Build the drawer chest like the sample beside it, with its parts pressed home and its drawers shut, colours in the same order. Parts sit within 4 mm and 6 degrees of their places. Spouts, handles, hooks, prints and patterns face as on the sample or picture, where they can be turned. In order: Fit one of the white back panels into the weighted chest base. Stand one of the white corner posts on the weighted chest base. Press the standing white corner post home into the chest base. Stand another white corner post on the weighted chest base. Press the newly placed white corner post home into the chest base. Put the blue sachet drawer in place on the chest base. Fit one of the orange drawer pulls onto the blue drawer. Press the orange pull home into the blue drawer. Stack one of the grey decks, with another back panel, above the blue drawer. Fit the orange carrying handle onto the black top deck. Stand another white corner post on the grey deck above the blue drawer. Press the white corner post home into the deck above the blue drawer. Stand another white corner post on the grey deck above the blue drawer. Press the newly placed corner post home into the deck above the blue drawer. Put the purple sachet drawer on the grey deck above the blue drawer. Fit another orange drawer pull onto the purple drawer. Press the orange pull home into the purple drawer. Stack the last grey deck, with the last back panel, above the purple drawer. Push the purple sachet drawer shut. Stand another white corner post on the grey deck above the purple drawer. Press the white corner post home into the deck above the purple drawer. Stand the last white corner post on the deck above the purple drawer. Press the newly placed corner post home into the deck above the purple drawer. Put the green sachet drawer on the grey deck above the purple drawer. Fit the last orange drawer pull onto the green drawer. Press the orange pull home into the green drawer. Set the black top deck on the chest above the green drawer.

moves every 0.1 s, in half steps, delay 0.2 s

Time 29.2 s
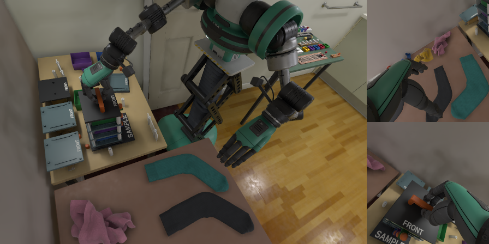C553 R452637366500600500412501452005t517537624i526558625m507556625r490543556l478541551e488607461 L563625322500600500580500560096t515512623i521394624m504394626r487393622l472396602e635630375

Rt505529486i494485494m496481489
hold
R503488506t508529486m500482490
hold
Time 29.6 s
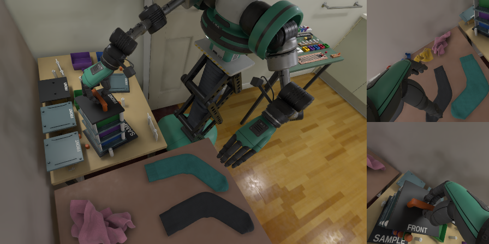C553 R452637366500600500412500452005t515537623i523558625m506557626r490543556l478541551e488607461 L563625322500600500580500560096t515512623i521394624m504394626r487393622l472396602e635630375

R504486504
hold
Rm495484490
R506488503
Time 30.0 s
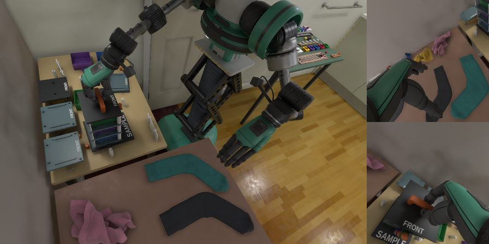C553 R452637366500600500412501452005t518537623i523558626m509556625r490543556l478541551e488607461 L563625322500600500580500560096t515512623i521394624m504394626r487393622l472396602e635630375

R507488507m495483489
R508488511
R510486516
R513486518
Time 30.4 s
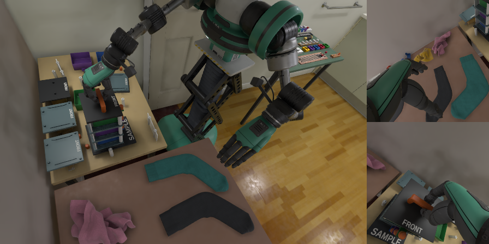C553 R453637367500600500412501452004t518537623i523558626m509556625r490543556l478541551e487608462 L563625322500600500580500560096t515512623i521394624m504394626r487393622l472396602e635630375

R517486520
R518486518
R516488518
R513486516
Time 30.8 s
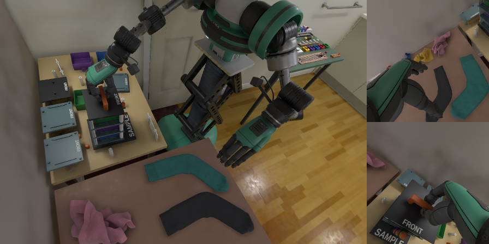C553 R455637370500600500412500452004t518537623i523558626m508555625r490543556l478541551e486611466 L563625322500600500580500560096t515512623i521394624m504394626r487393622l472396602e635630375

R510486513
R506486508
R504488504
Ri498485494
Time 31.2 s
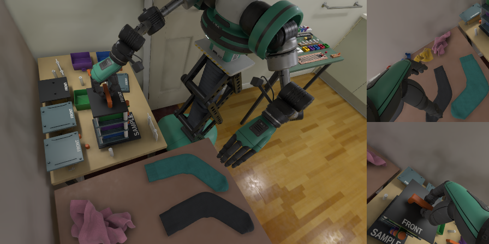C553 R457637373500600500412500452004t518537623i523558626m508555625r490543556l478541551e486613468 L563625322500600500580500560096t515512623i521394624m504394626r487393622l472396602e635630375

hold
hold
R510486501
R518486501
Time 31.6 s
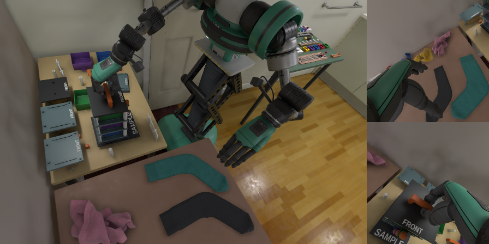C553 R457637373500600500412501452004t518537623i523558626m508555625r490543556l478541551e486613468 L563625322500600500580500560096t515512623i521394624m504394626r487393622l472396602e635630375

R523490500
R521492501500500500500
R511496503499500499500
R501498504499500496500
